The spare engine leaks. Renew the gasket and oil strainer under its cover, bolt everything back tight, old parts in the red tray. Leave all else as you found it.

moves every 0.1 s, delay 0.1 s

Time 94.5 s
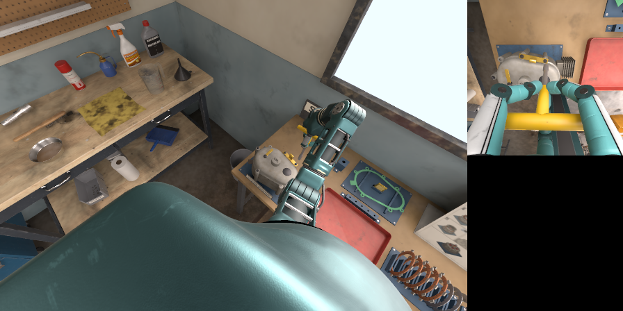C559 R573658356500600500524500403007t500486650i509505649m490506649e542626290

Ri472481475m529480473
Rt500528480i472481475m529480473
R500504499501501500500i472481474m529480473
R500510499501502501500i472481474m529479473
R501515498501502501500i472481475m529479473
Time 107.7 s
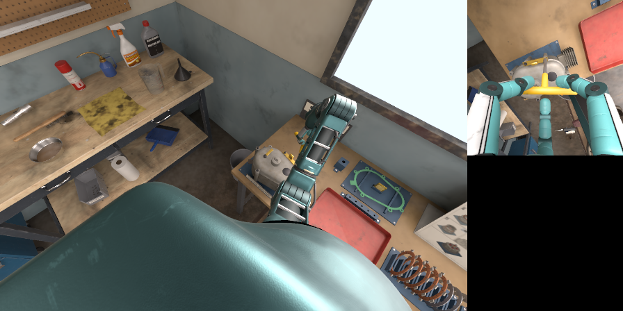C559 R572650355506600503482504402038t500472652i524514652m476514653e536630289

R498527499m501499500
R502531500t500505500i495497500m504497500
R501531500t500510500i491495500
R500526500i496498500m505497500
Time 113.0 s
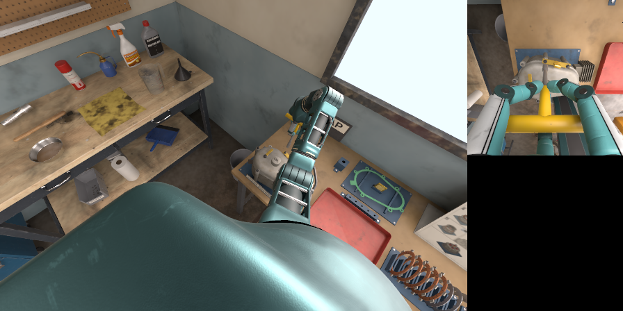C559 R564659372500600501523501403007t500488651i510506651m490506651e538621299

R499519500500502500500
R499515500501502499500
R499511499501502499500
R499507499
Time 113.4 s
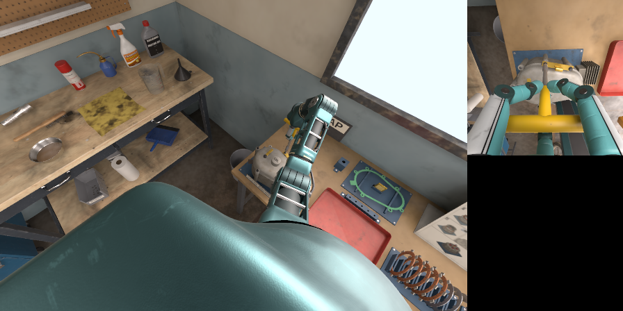C559 R563666372500600501520501402007t500488651i510506651m490506651e537623297

R500504500
R500503500
R500502500500501500500
R500502500500505500500
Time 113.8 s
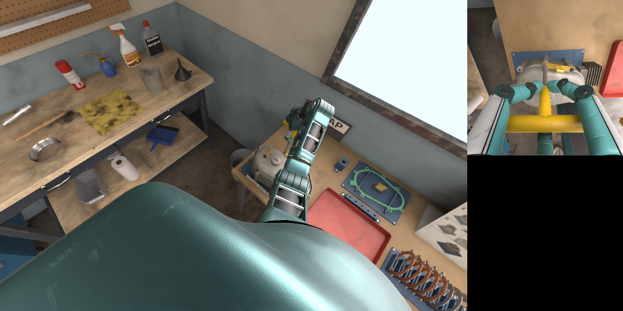C559 R563669372501600501519501402007t500488651i510506651m490506651e536624297

R500501500
R500501500500495500500
R500501500500489500500
R500502500500495500500
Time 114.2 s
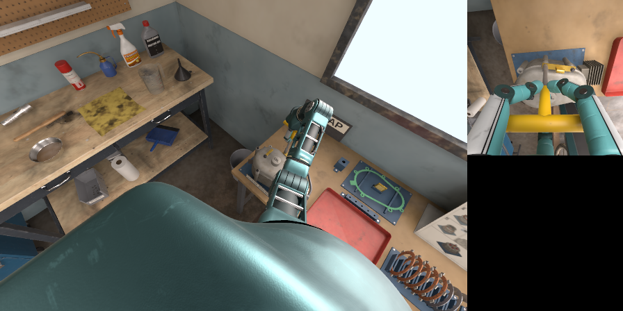C559 R563670372501600501518501402007t500488651i510506651m490506651e536624297

R500501500500504500500
hold
hold
hold
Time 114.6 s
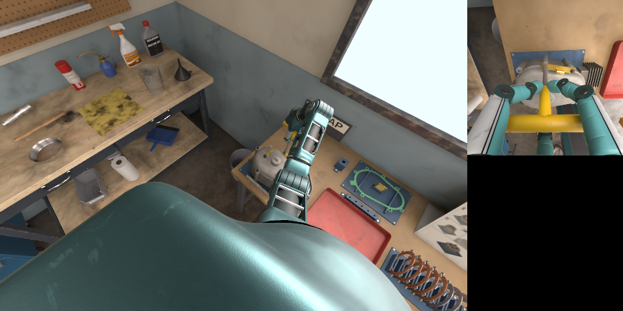C559 R563670372501600501519501402007t500488651i510506651m490506651e536624297

hold
R501500500t500518490i478487485m522487484
Rt500504498i494497497m506497497
Rt500499500i501500500m499500500
Rt500499500i501501500m499501500
Rt500499500i501501500m499501500
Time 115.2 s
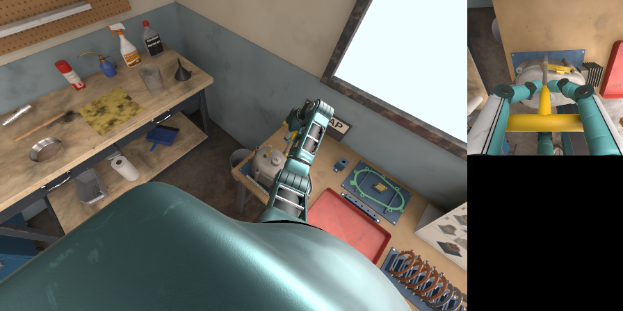C559 R563670372501600501519501402010t500486652i512507652m489507652e536624297

Rt500498499i501501499m499501499
Rt500493500i506504500m494504500
Rt500487500i512507500m488507500
Rt500490501i510506501m490506501
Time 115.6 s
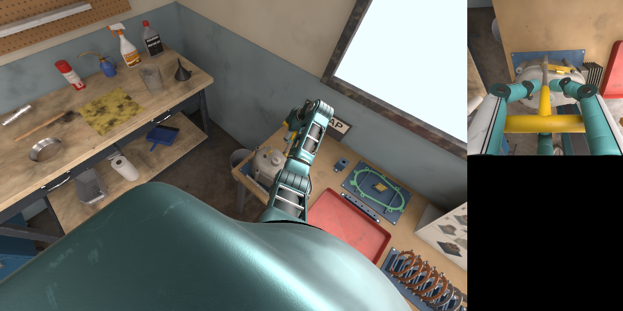C559 R563670372501600501519501402019t500481652i515509651m485509651e536624297

hold
hold
hold
R501497500
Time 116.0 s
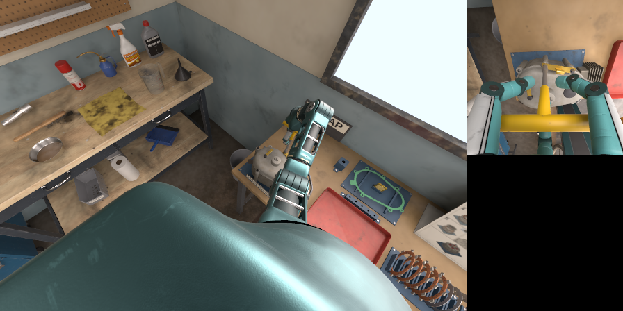C559 R563670372501600501519501402037t500473652i523514652m477513652e536624297

R503488502500500501500
R505477504
R504470503
R502468501499500500500
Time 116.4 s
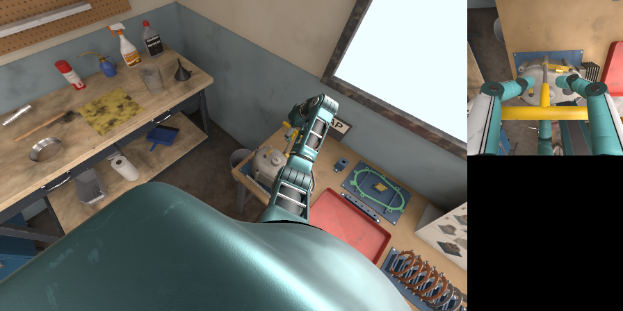C559 R565664373500600501519501402037t500473653i523514652m477514652e538622298

R500468500
R501471502499502500500t500504500i498499500m503498500
R505479507500506500500t500505500i497498500m504498500
R509489513500509500500t500505500
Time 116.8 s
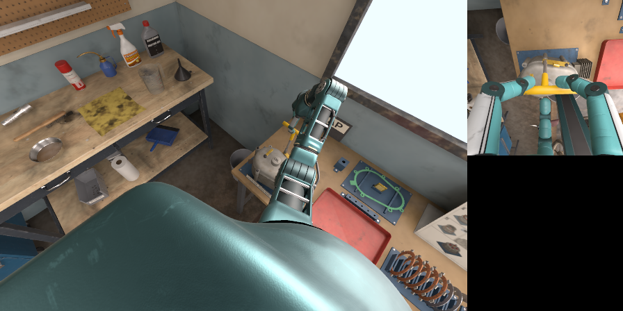C559 R565652374500600500517500402035t500475653i523513652m477513652e539618301

R511500516t500505500i497498500m504498500
R511507516t500505500i497498500m504498500
R507512513t500505500i497498500m504498500
R501512509t500505500i497498500m504498500
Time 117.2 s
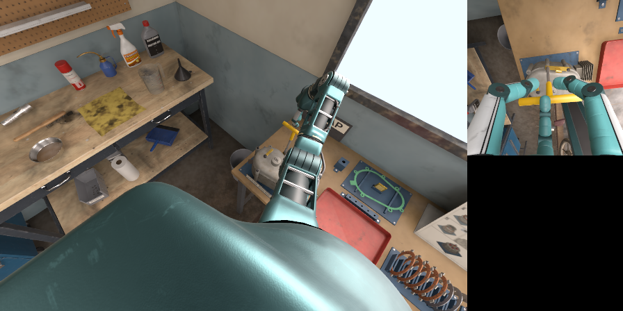C559 R570652380500600500510500401024t500481653i519511652m482510652e541611305

R494508506t500505500i497498500m504498500
R489504505t500505500i497498500m504498500
R483502504t500505500i497498500m504498500
R478500501t500505500i497498500m504498500
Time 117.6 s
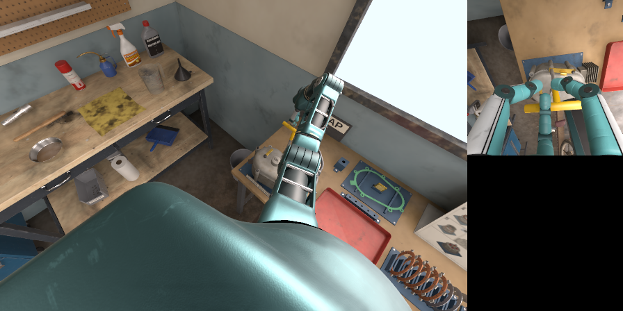C559 R567655383500600500511500401015t500487653i516509652m486508652e541610307

R473500494t500505500i496498500m504498500
R471500485t500505500m504498500
R475500472t500505500i496498500m504498500
R485500462i496498500m504498500
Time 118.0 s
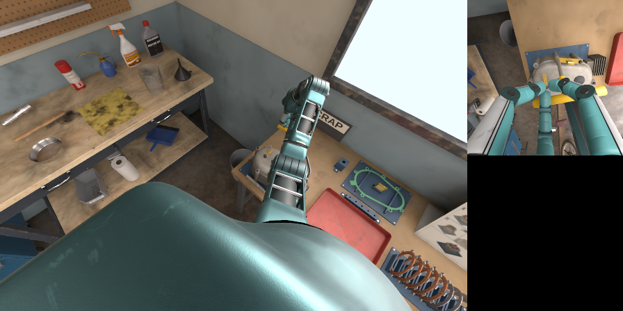C559 R556655379500600501511501401004t500493653i512507652m491505652e534617304

R502500457i496498500m504497500
R519500461i496498500m505497499
R535500475i496498500
R542500492i496497500
